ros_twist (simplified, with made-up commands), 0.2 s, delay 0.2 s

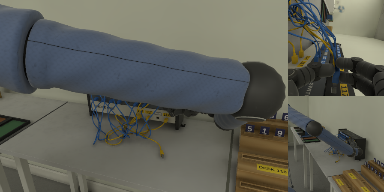R 767 -450 183, 16 99 2, -6 -1 100, 3, tips 0 -13 158, 15 8 158, -15 15 161. Base. Camera -197 -680 624, 87 29 -39, 30 -95 -4

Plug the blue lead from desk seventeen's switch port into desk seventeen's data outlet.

twist: {linear: {x: 0.007, y: 0.003, z: 0.003}, angular: {x: 0.00, y: 0.00, z: 0.00}}
gripper: {position: 0.000}
thumb: {thumb_x: 0.000, thumb_y: 0.000, thumb_z: 0.000}
index: {index_x: 0.000, index_y: 0.000, index_z: 0.000}
middle: {middle_x: 0.000, middle_y: 0.000, middle_z: 0.000}
cmd_vel: {linear: {x: 0.000, y: 0.000}, angular: {z: 0.00}}
